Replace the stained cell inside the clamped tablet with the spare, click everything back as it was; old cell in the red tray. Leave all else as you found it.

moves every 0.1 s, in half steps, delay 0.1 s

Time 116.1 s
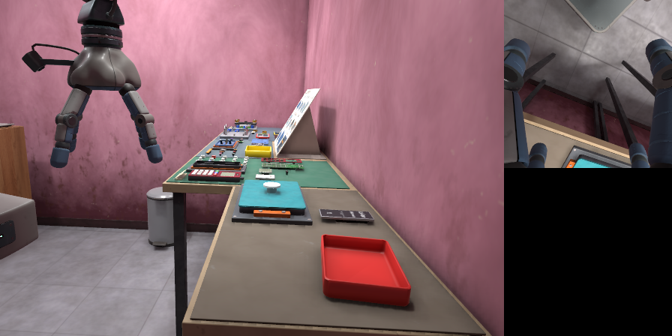C512 R442526393500600500539500592160t500407658i593500658m500593658r407500658e390447344

hold
B501500502
B503500509
B505500519
B508500528
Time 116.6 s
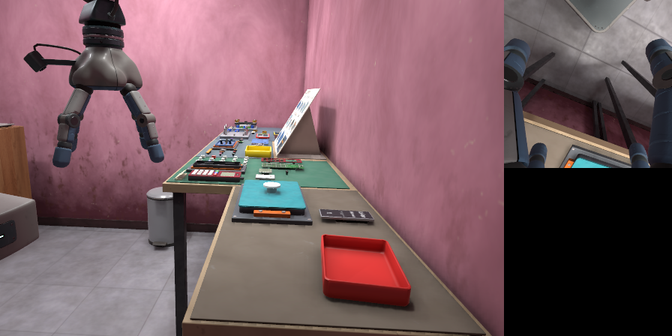C512 R442526394500600500537500593160t500407658i593500658m500593658r407500658e391447344

B511500536
B514501544
R500500503 B516501551
R500500503 B518501557
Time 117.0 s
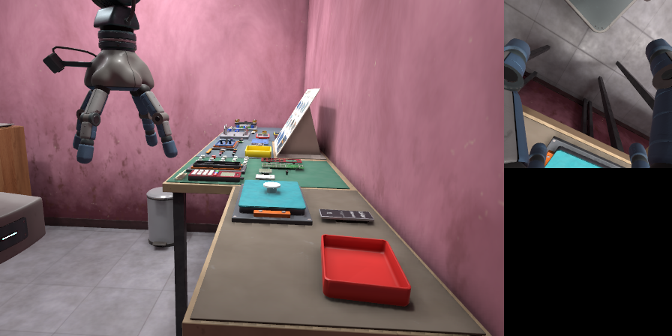C512 R445526404500600500526500597160t500407658i593500658m500593658r407500658e399447348

B520501562
B521501568
B522502572
B524502576
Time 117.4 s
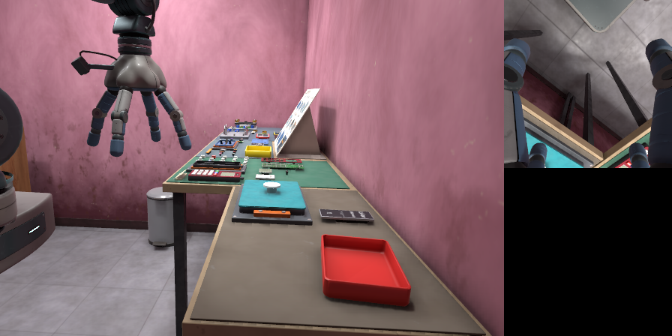C512 R446526421500600500506500600160t500407658i593500658m500593658r407500658e412447356

B525502577
B525502578
B524502579
B524502578
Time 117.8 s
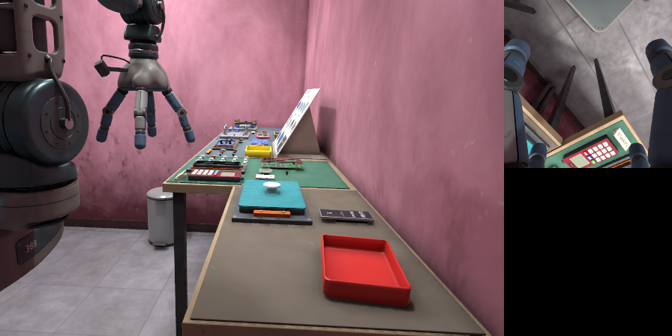C512 R443526441500600500482500598160t500407658i593500658m500593658r407500658e426447370

B524502576
B524502574
B522502570
B521502565
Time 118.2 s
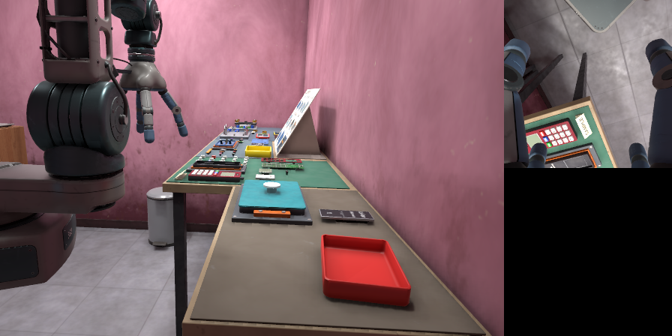C512 R437526457500600500461500592160t500407658i593500658m500593658r407500658e436447386

B519502560
B517501554
B515501547
B513501540
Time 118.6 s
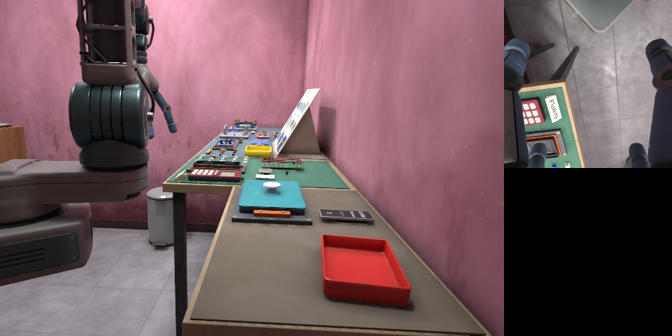C512 R428526472500600500443500582160t500407658i593500658m500593658r407500658e441447401

B510501533
B507501525
B505501516
R502500499 B502501508
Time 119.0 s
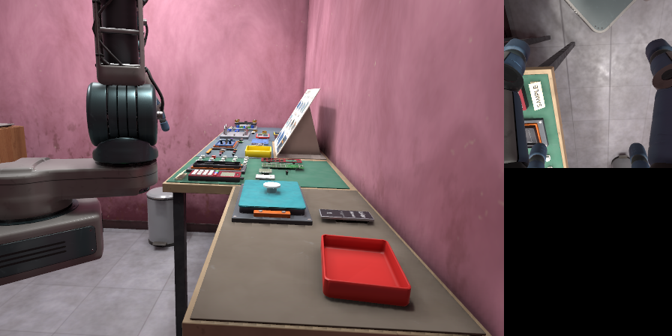C512 R423526477500600500436500576160t500407658i593500658m500593658r407500658e443447409

hold
hold
hold
hold
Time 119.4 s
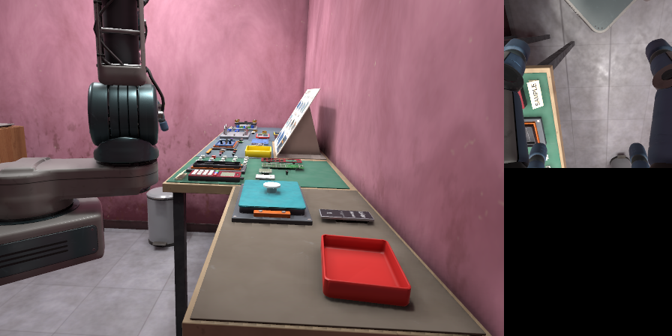C512 R423526478500600500435500576160t500407658i593500658m500593658r407500658e443447410

hold
R518500487t500509500i491500500m500491500r509500500
R540502473t500512500i488500500m500488500r512500500
R561502458t500511500i489500500m500489500r511500500
R575504449t500511499i490500499m500490499r510500499
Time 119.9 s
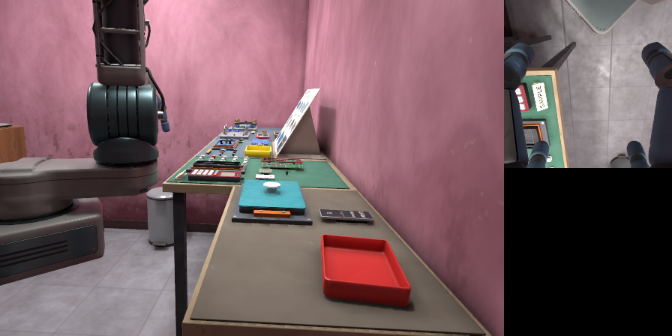C512 R425526476500600500435500576157t500412658i589500658m500589658r411500658e444447406

R582504442t500511500i489500500m500489500r510500500
R585504440t500511500i489500500m500489500r511500500
R585504440t500512500i489500500m500489500r511500500
R587506441t500511500i489500500m500489500r511500500
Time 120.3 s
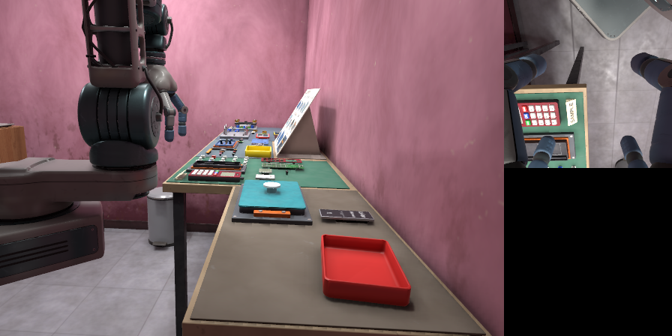C512 R444527463500600500435499576125t500429658i573500658m500573658r426500658e446447392

R587506441t500511500i489500500m500489500r511500500
R587504441t500512500i489500500m500489500r511500500
R585504440t500512500i489500500m500489500r511500500
R585504440t500512500i488500500m500488500r512500500
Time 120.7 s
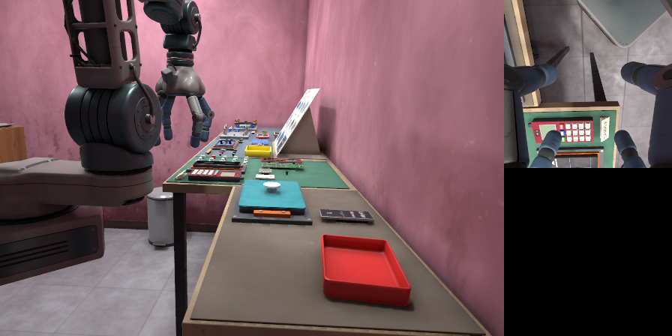C512 R462528450499600500435499576098t500443658i560500658m500560658r440500658e443447383

R587504441t500511500i488500500m500488500r512500500
R585504442t500505500i488500500m500488500r512500500
R585504442t500504500i494500500m500494500r506500500
R587504441i499500499m500499499r502500499
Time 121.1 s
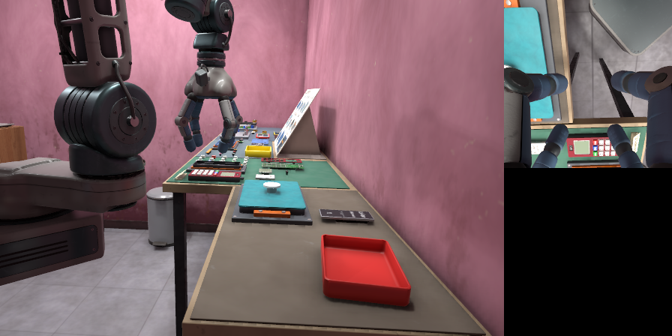C512 R481529438499600500435499576071t500457658i546500658m500546658r453500658e441447380

R587506441t500506499i493500498m500493498r507500498
R585506442t500501500i497500500m500497500r503500500
R584504444t500499500
R579504448
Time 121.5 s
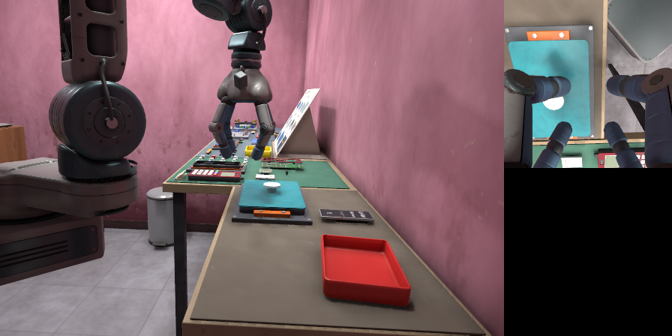C512 R500530425499600500435499576061t500461657i541500657m500541657r459500657e445447382

R564502458
R546502471
R524502485
R509500498
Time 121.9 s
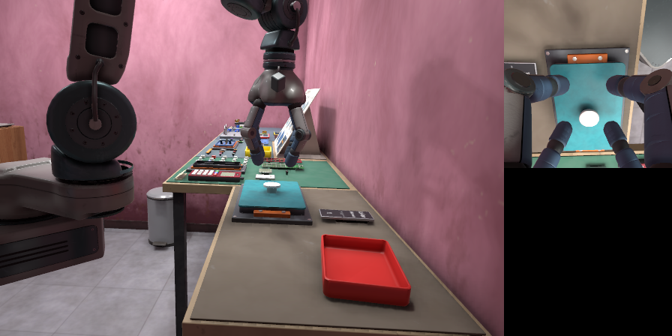C512 R514531415499600500435499576064t500458658i541500658m500541658r459500658e452448383

hold
hold
R497512518t500501500i498500500m500498500r502500500
R497524539t500504499i493500498m500493498r507500498
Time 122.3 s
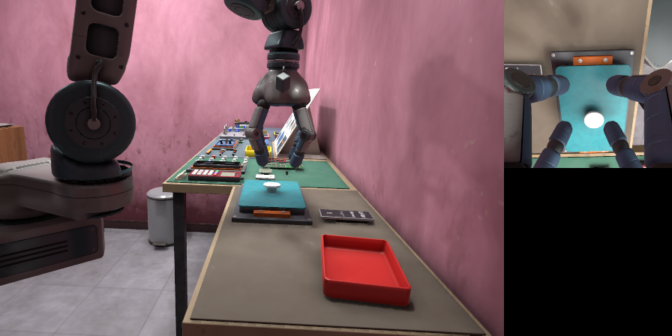C512 R515531415500600500435500576064t500458658i541500658m500541658r459500658e452448383

R495536562t500501500i499500500m500499500r501500500
R496546572t500501500
R495552568e531512536
R497554555i501500500m500501500r499500500
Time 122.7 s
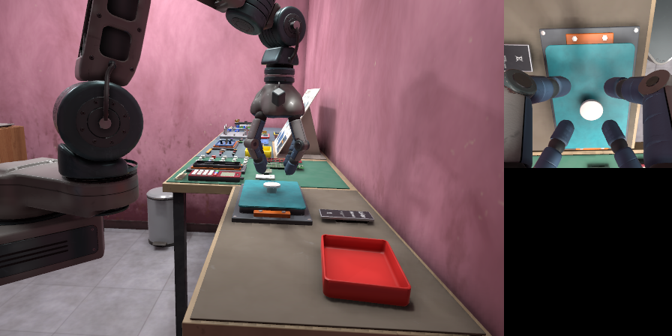C512 R514538426500600500435500576059t500460657i538500657m500538657r461500657e457449390

R499548530
R500542513
R498530501
R499518498
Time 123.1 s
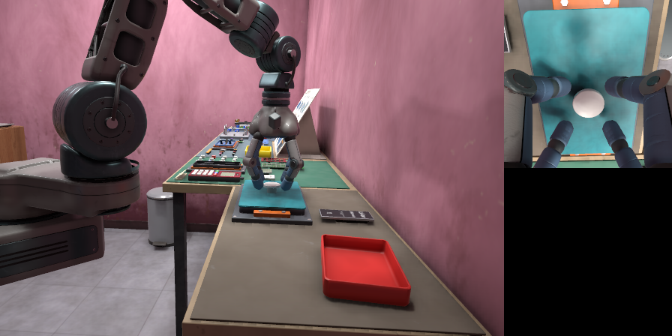C512 R513549434500600500435500576060t500461657i539500657m500539657r461500657e462451396

R500510500
R500508500
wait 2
R500506500
R500502500t500505500i495500500m500495500r505500500
Rt500511500i489500500m500489500r511500500
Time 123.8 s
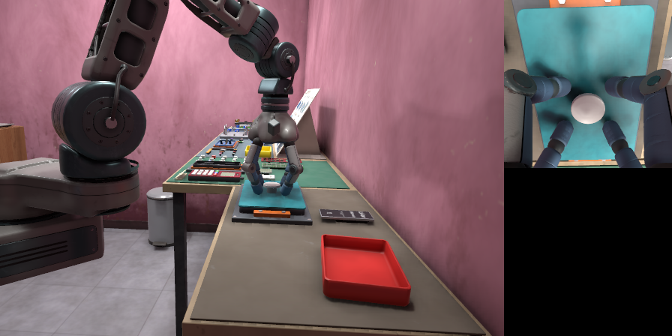C512 R513551434500600500435500576060t500461657i539500657m500539657r461500657e463451396

Rt500512500i489500500m500489500r511500500
Rt500512500i489500500m500489500r512500500
Rt500506498i491500497m500491497r509500497
R500502500t500518491i472500486m500473486r527500486
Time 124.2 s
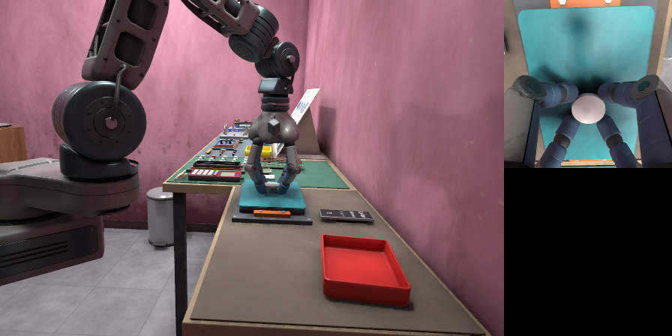C512 R513550434500600500435500576036t500472658i529500658m500527657r473500657e462451396

Rt500529482i457500470m500460472r540500472
Rt500532480i454500465m500457468r542500467
Ri455500466r542500468
R500492503t500530481
R500486503
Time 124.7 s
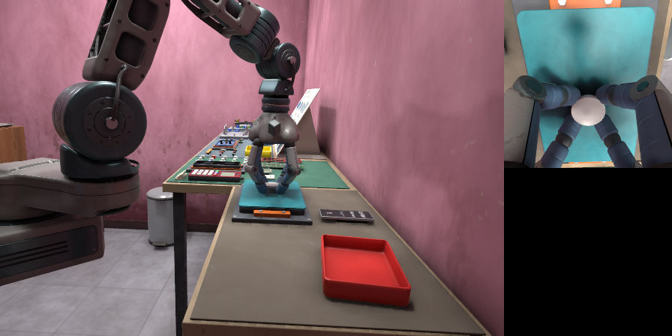C512 R513551434500600499435500576030t500475656i526500656m500523655r477500655e463452396

R498478501
R498472501
R500478500
R502480499
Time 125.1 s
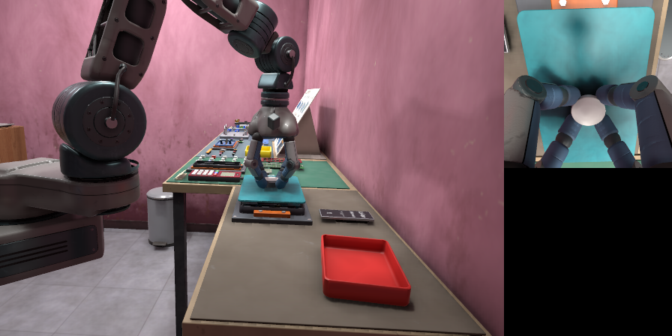C512 R513547434500600500435500576030t500475656i526500656m500523655r477500655e461451395

R500486497
hold
hold
hold
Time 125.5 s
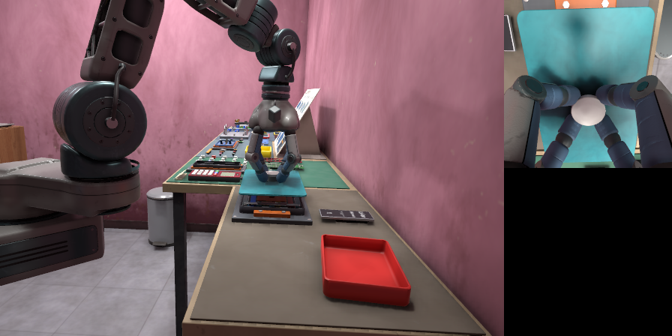C512 R513545434500600500435500576030t500475656i526500656m500523655r477500655e460450394

R519494507
R541488514
R569492525
R590498531
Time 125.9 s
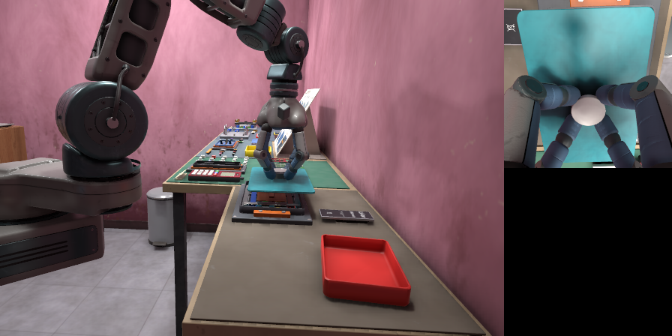C512 R518543436500600500435500576030t500475656i526500656m500523655r477500655e463451396

R601500534
R602500536
R598502534
R590510531
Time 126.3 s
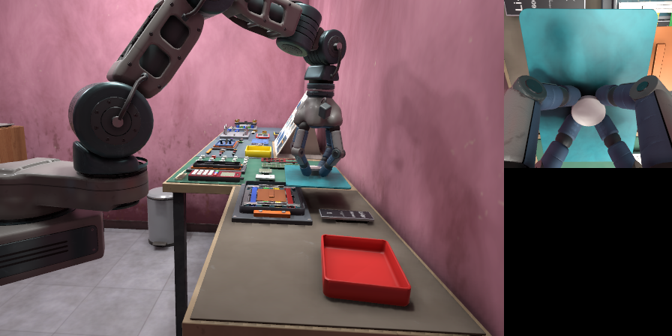C512 R540543443499600500435500576029t500475655i525500655m500524655r477500655e478459407

R562532523
R532552512
R512556505
R503548500
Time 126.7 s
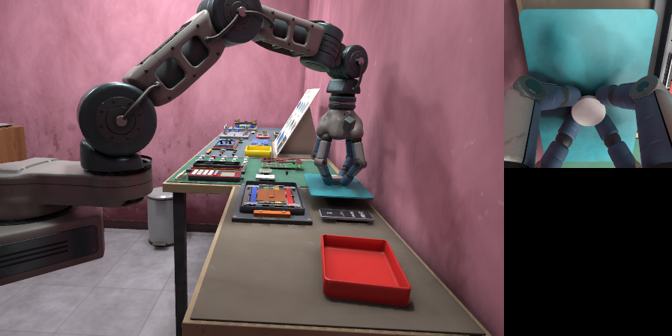C512 R552551447499600500435500576029t500475655i525500655m500524655r477500655e489469415

R498530501
R500512500
R500504500t500529483m500458468
Rt500522488i464500478m500466478r533500478
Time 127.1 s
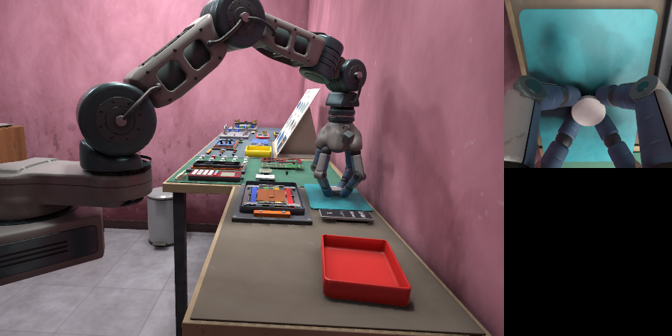C512 R552556448500600500435500576029t500475655i525500655m500524655r477500655e491471415

Rt500508496i487500494m500487494r512500494
R500498497t500499500i501500500m500501500r499500500
Rt500497500i503500500m500503500r497500500
Rt500496500i505500500m500505500r495500500
R500500500t500489501i510500501m500511501r488500501
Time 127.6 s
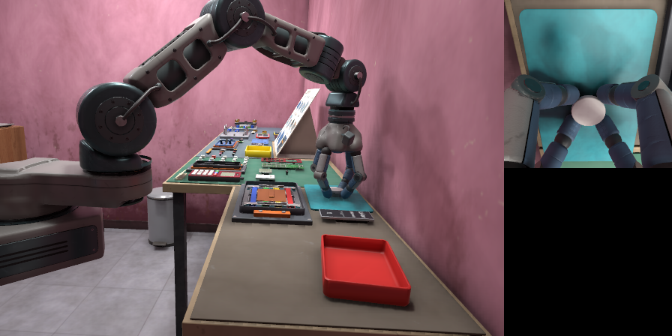C512 R552557447500600500435500576034t500473656i528500656m500526656r475500656e491471415

Rt500489501i511500501m500512501r487500501
Rt500493501i507500501m500508501r491500501
Rt500498501m500505501
Rm500503501r499500501
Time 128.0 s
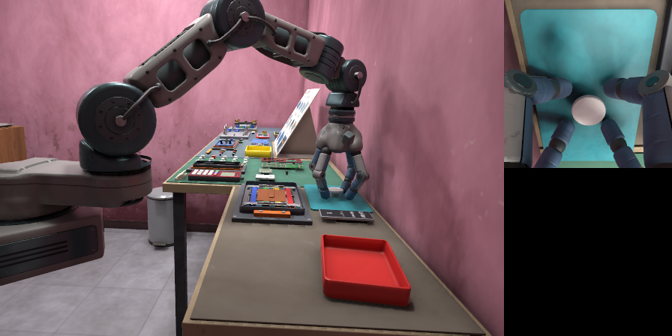C512 R552556447500600500435500576056t500462657i538500657m500537657r462500657e491471415

Rm500501500
Rt500503499i494500499m500494499r506500499
Rt500507498i489500497m500489497r511500497
R498498501t500505499i492500498m500492498r508500498
R498476501t500497501i505500501m500505501r495500501
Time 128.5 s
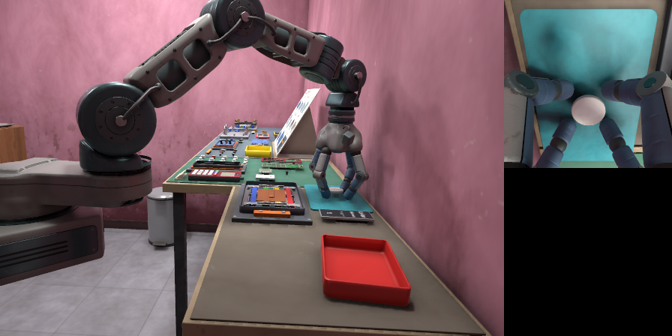C512 R552557448500600500435500576046t500466656i531500655m500531656r468500656e491471415

R498452501500502500500r492500502
R499440498500508500500
R499460498500508500500
R499486498
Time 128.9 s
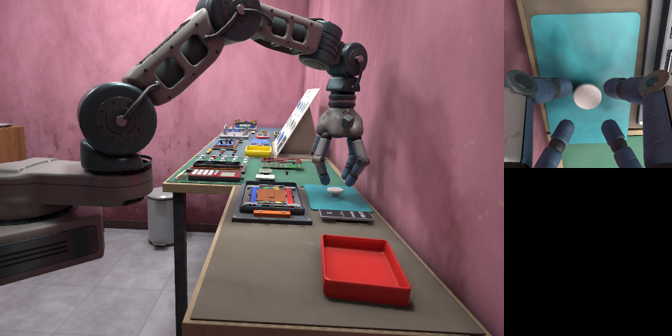C512 R552547447500600500438500578056t500462657i538500657m500537657r462500657e489468415

hold
R500500500t500502500i499500500m500499500r502500500 B500500500
R495492497500504500500t500511500i489500500m500489500r511500500
R489484491500512500500t500511500r511500500
R483476486500518500500t500512500i489500500m500489500r512500500
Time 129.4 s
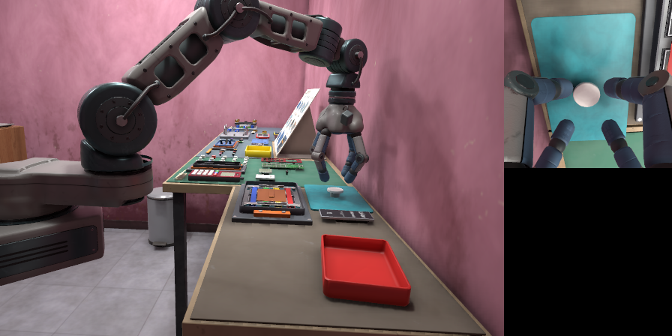C512 R551546447500600500439500579051t500466657i536500657m500536657r465500657e488467414

R481472484500522500500t500505500i490500500m500490500r510500500
R476478481500526500500t500505500i496500500m500496500r505500500
R469490476500532500500t500504500i496500500m500496500r504500500
R464498473500536500500t500504499i495500498m500494498r506500498
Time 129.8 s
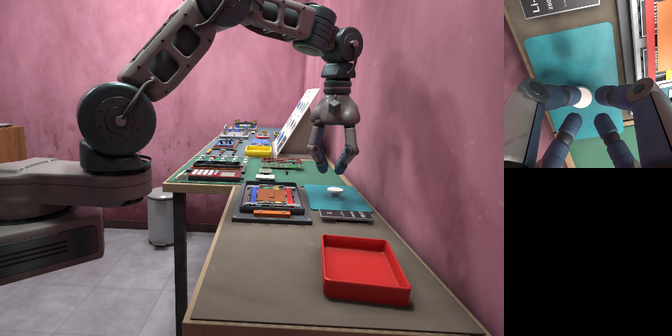C512 R547541444500600500453500588028t500476657i523500657m500523657r477500657e484463411

R464500473500538503500t500501500i500500501m500499500r501500500
R465500475500538503500t500505498i494500497m500494497r507500497
R467500473500538500500t500500501i501500501m500501501r499500501
R465498475500538500500t500503499i495500498m500495498r505500498
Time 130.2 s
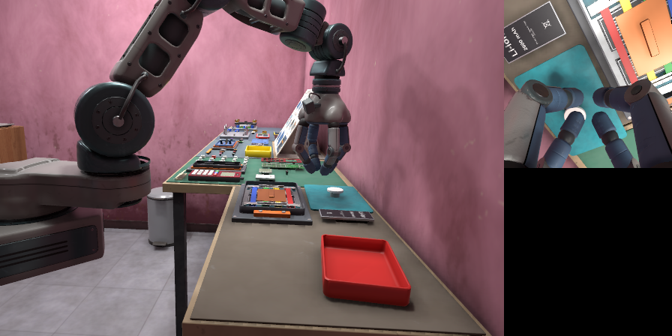C512 R540541438500600500479500598020t500480657i521500657m500520656r481500656e477457406

R465498475500538500500t500498501i501500502m500502502r497500502
R465500475498538501500r497500501
R465500475500538503500
R465500475501538502500
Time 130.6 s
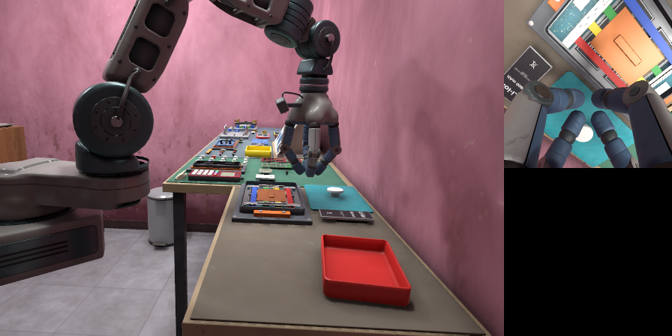C512 R532540432501600500508500600019t500481657i519500657m500519657r481500657e470453401

R467500473500538500500
R465500475500538500500
R465500475498538501500
R465500475498538501500
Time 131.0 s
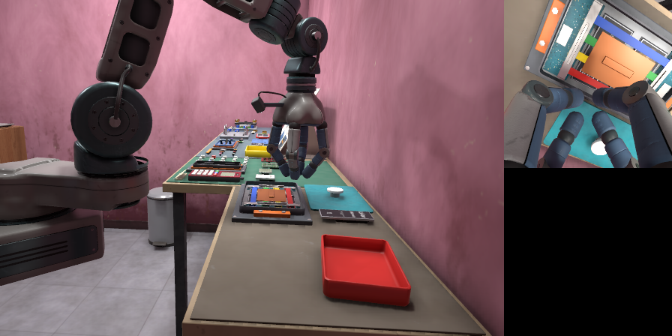C512 R525541427501600500536500593021t500480657i520500658m500520657r479500657e463450397

R466500476501538502500
R466500476501538502500
R468498475498538501500
R473498478498532501500
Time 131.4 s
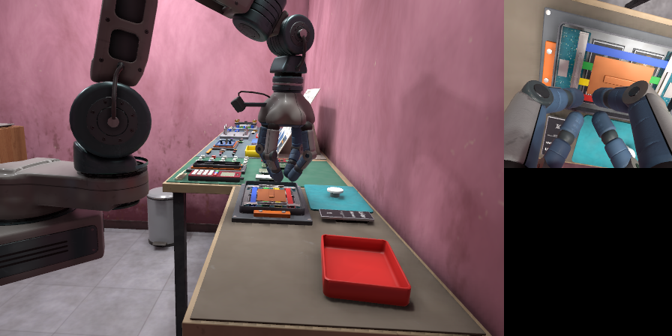C512 R517541421500600500561499579021t500480657i520500658m500520658r479500657e456448393

R478500484500522500500e482498482
R487502490500512500500
R496500495
hold
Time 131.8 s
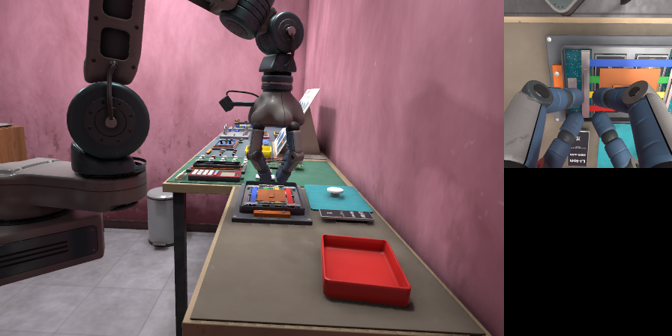C512 R513540418501600500574500567021t500480657i520500658m500520658r479500657e452447390

R500500500
hold
R499516498
R499540496
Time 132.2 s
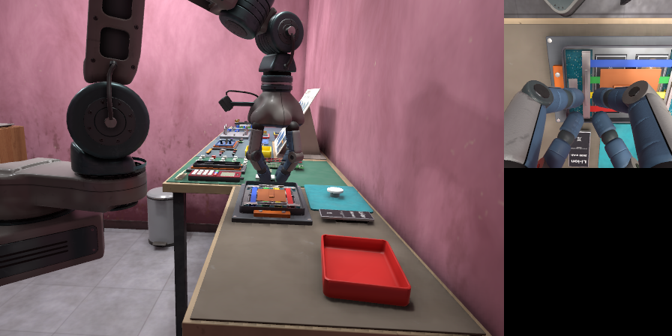C512 R512540418500600500574500567021t500480657i520500658m500520658r479500657e452447390

R499550496
R499548498500502500500
R500536500
R500522500
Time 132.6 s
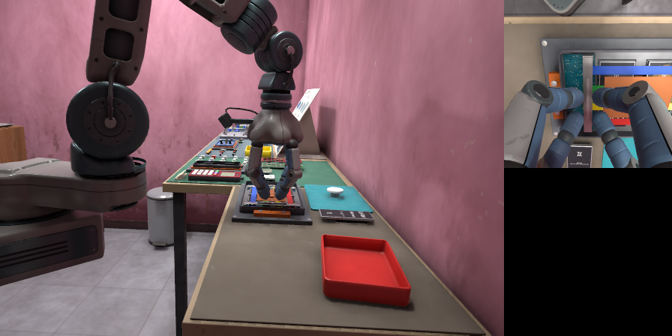C512 R512550417500600500574500567021t500480657i520500658m500520658r479500657e456448391

R500510500
R500508500
Ri501500500
Rt500505500i496500500m500496500r505500500
hold
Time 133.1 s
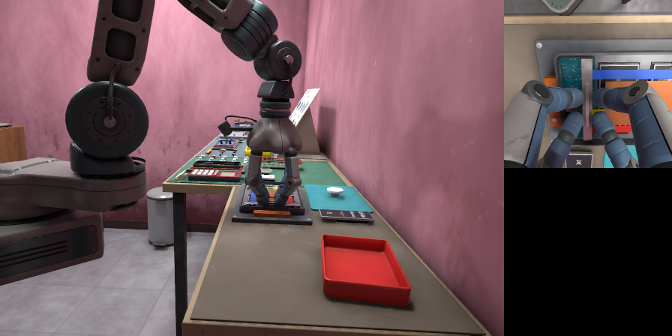C512 R512552417500600500575500567021t500480657i520500657m500520657r479500657e457448392

Rt500505500m500496500
Rt500502500i496500500m500495500r505500500
Rt500500499i495500500m500495500r500500501
Rt500503499i498500499m500498499r502500499
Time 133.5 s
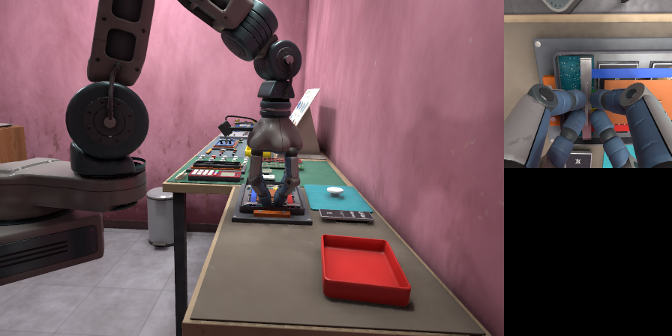C512 R513552417501600501575499567014t500484658i516500657m500517658r484500658e457448392

Rt500510495i488500493m500487493r513500492
Rt500518491i479500487m500477486r524500485
R499502498t500519488i475500483m500474483r528500481
R499494498r527500482
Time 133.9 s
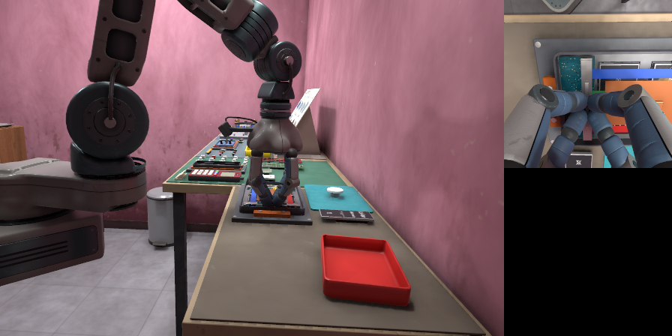C512 R513553417501600500575499566008t500486657i512500656m500513656r486500657e457448392

R499486498
R499482498t500515491i480500487m500480487r522500486
R500482500t500513493i483500490m500483490r519500489
R500480500
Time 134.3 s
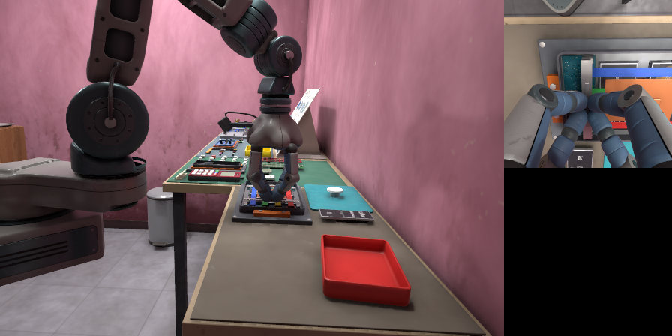C512 R512550417500600500575500566008t500486657i512500656m500513656r486500657e456448391

R500482500
R500490500
hold
hold
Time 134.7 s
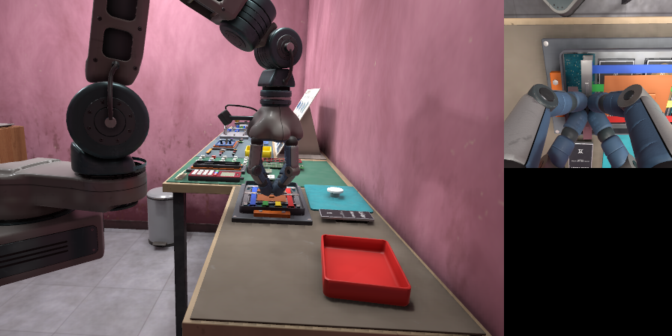C512 R512547417500600500575500566008t500486657i512500656m500513656r486500657e454448391

R509484495
R521470485
R544476465
R565492449
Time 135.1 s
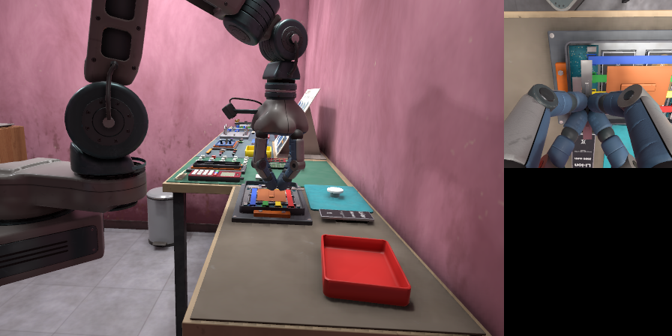C512 R515543415500600500575500567008t500486657i512500656m500513656r486500657e454448390

R578500441
R578502441t500515492i481500488m500481488r522500487
R572510446t500517491i478500486m500478486r524500485
R560520453500502500500t500519489i476500483m500475483r527500482
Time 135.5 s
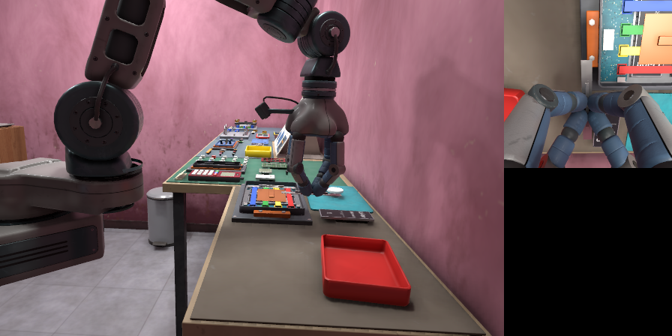C512 R532543402500600500575500567008t500486657i512500656m500513656r486500657e465450389

R538536470
R516552488
R503552500
R500542503
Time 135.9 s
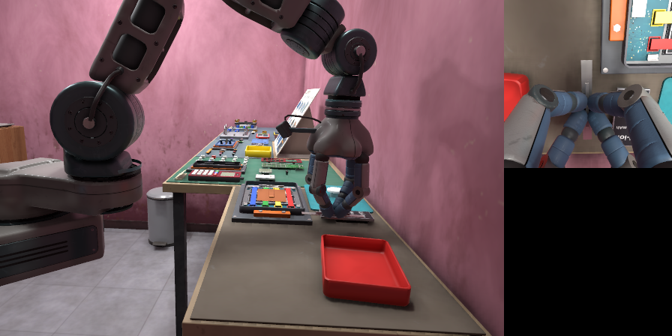C512 R539552397499600500575501566007t500486657i512500656m500513656r486500657e475455387

R498526501
R498514501t500514492i483500489m500483489r520500488
Rt500513493i483500490m500483490r519500489
R500502500i484500490m500484490
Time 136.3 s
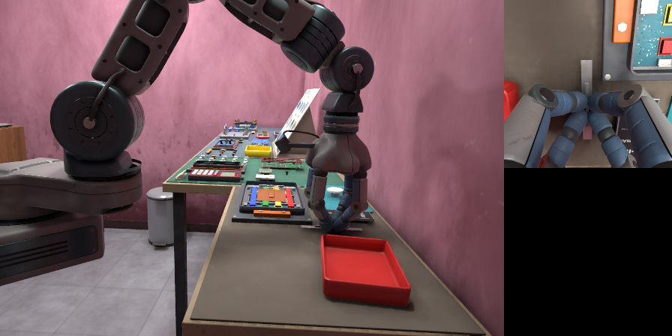C512 R539557397499600500575500566008t500486657i512500656m500513656r486500657e477456388

Rt500508496i490500494m500490494r512500493
Rt500498499i502500499m500502499r500500498
Rt500491501i511500502m500510502r491500501
Rt500489501i512500502m500512502r489500501
Ri510500502r490500502
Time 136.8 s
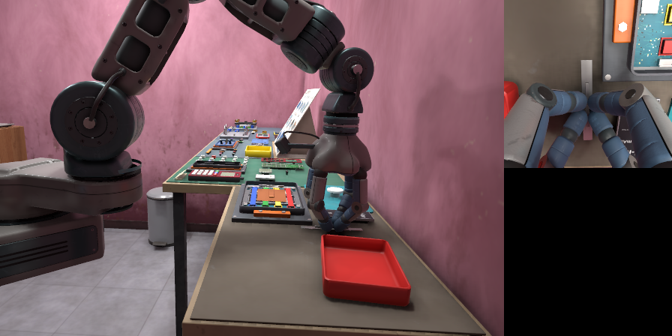C512 R539557397500600500575500566012t500484656i515500655m500515655r485500656e477456388

Rt500497501i504500501m500504501r495500501
Rr499500500
Rt500501500
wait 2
R500476500
